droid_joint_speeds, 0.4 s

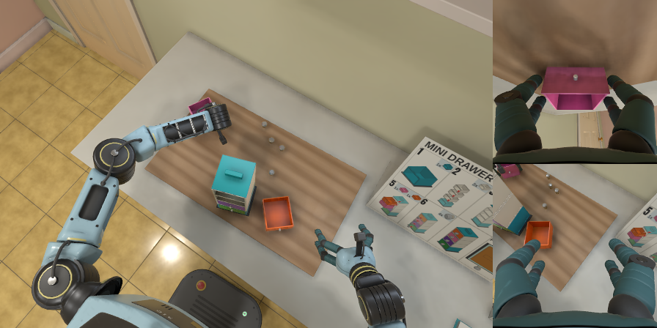R joints 14 70 -8 133 74 -65 99, 472 -219 1038, 55 41 -73, 60 -80 1, 97, tips 18 -57 131, 19 56 131, -19 56 131, -19 -57 131. L joints 85 28 -107 56 64 -73 8, 655 327 883, 27 45 -85, -86 52 0, 92, tips 19 54 131, 19 -54 131, -19 -54 131, -19 55 131. Torso joints 708. Base. Camera 250 -73 1855, 31 19 -93, 51 -86 0

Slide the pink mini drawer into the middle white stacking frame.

[0.00, 0.00, 0.00, 0.00, 0.00, 0.00, 0.00, 0.13, 0.000, 0.000, 0.000, 0.000, 0.000, 0.000, 0.000, 0.000, 0.000, 0.000, 0.000, 0.000, -0.01, -0.01, 0.00, -0.02, 0.00, 0.01, -0.01, 0.28, 0.000, -0.010, -0.001, 0.000, 0.010, -0.001, 0.000, 0.009, -0.001, 0.000, -0.013, -0.001, 0.000, 0.000, 0.000, 0.000]
